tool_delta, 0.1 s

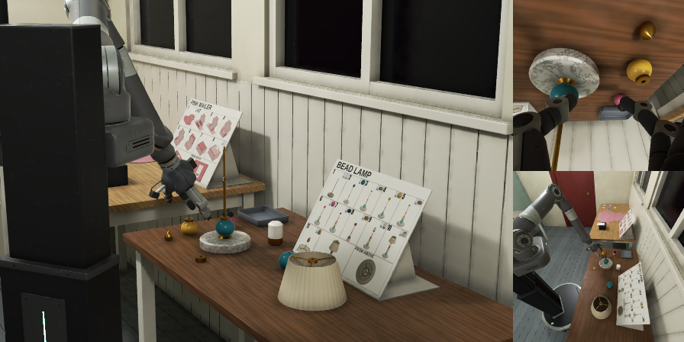R -177 638 2254, 39 84 36, -56 -9 82, 64, tips 0 -45 175, 30 124 157, 0 43 178, -30 122 159. Base. Camera 749, 0 23 97, 100 0 0

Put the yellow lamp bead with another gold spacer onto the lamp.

R496532506507498515501t500500500i500500500m500500500r500503497 B500500500
